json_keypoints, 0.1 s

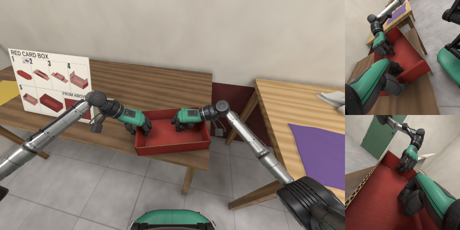R 477 -18 815, 3 43 -90, 6 90 43, 0, tips 21 44 80, 19 40 121, 6 44 74, -10 40 67, -23 38 59. L 440 142 833, -1 0 -100, -11 99 0, 20, tips 16 -35 123, 21 -70 126, 4 -71 125, -12 -76 121, -27 -67 109. Base. Head 0 42. Camera 129 0 1306, 66 0 -75, 0 -100 0
{"right": {"points": [473.4, -69.6, 923.4, 476.4, -27.4, 810.6, 477.6, -9.4, 819.2], "thumb": [21.2, 43.8, 80.5], "index": [18.6, 40.0, 121.4], "middle": [5.8, 43.9, 74.0], "ring": [-10.0, 40.1, 66.6], "little": [-22.7, 38.4, 59.4]}, "left": {"points": [441.5, 141.5, 953.3, 438.1, 161.4, 833.4, 442.3, 121.9, 833.3], "thumb": [15.7, -35.4, 122.8], "index": [21.1, -69.8, 125.6], "middle": [3.8, -70.5, 125.1], "ring": [-12.2, -75.7, 121.3], "little": [-27.3, -67.2, 109.2]}, "base": [0.0, 0.0, 0.000], "head": [-0.001, 0.734]}

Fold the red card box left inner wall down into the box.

{"right": {"points": [474.4, -68.1, 915.3, 477.4, -26.5, 802.3, 478.6, -8.4, 810.8], "thumb": [21.2, 44.3, 80.6], "index": [16.6, 44.0, 122.4], "middle": [5.8, 43.9, 73.9], "ring": [-10.1, 39.6, 66.3], "little": [-22.6, 38.4, 59.3]}, "left": {"points": [442.7, 145.2, 953.0, 440.1, 154.3, 832.8, 442.6, 130.2, 833.3], "thumb": [16.7, -51.4, 116.8], "index": [20.1, -56.8, 121.6], "middle": [3.9, -65.7, 124.0], "ring": [-12.1, -73.7, 121.3], "little": [-27.1, -67.3, 109.2]}, "base": [0.1, -0.1, 0.000], "head": [-0.003, 0.734]}
